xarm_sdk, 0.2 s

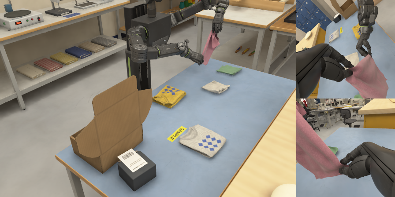R 483 -2 123, -4 73 -68, 100 5 0, 0, tips 14 35 105, 23 41 105, 2 39 106, -10 38 103, -23 40 92. L 506 104 296, 0 0 -100, -27 96 0, 0, tips 13 -33 104, 22 -40 105, 2 -39 106, -10 -38 102, -23 -40 92. Base. Camera 1277 -1457 882, -56 63 -55, 76 65 -4
right.set_servo_cartesian([483.2, -2.2, 122.7, 179.7, -46.8, 93.3])
right.set_gripper_position(0)
right.move_thumb(13.5, 35.4, 104.6)
right.move_index(22.9, 41.2, 105.3)
right.move_middle(1.8, 39.2, 106.0)
right.move_ring(-10.5, 38.2, 102.6)
right.move_little(-23.4, 40.3, 92.0)
left.set_servo_cartesian([506.1, 104.5, 296.3, 179.8, -0.1, -164.4])
left.set_gripper_position(0)
left.move_thumb(12.7, -33.1, 104.4)
left.move_index(22.4, -40.1, 104.9)
left.move_middle(1.8, -39.2, 106.0)
left.move_ring(-10.4, -37.7, 102.2)
left.move_little(-23.3, -40.1, 91.8)
base.move(0.0, 0.0, 0.0)

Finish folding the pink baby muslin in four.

right.set_servo_cartesian([484.7, -17.1, 126.3, 179.8, -41.8, 93.3])
right.move_thumb(14.7, 55.6, 95.5)
right.move_index(16.0, 30.8, 100.7)
right.move_middle(3.8, 32.8, 102.5)
right.move_little(-23.3, 40.3, 92.0)
left.set_servo_cartesian([505.5, 110.6, 286.7, 179.8, -0.1, -156.4])
left.move_thumb(14.8, -52.8, 95.9)
left.move_index(16.8, -30.3, 101.2)
left.move_middle(3.9, -32.1, 102.1)
left.move_ring(-10.4, -37.6, 102.2)
left.move_little(-23.2, -40.4, 91.7)
